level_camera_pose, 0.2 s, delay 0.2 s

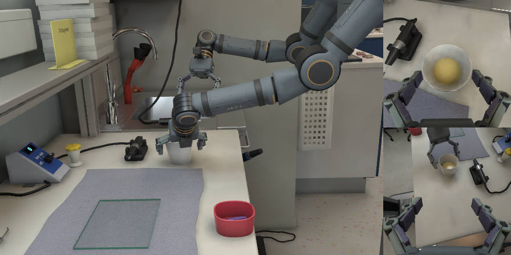R 2 311 1324, -19 73 -65, -96 0 28, 106. L -55 423 1131, -13 73 67, 98 -1 20, 106. Camera 462, -1 30 95, 100 5 0
R500578581481573435404500528106 L486606533487573567598499520106

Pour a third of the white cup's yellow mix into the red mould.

R501578581481573435404500528106 L486608535486573567598500521090
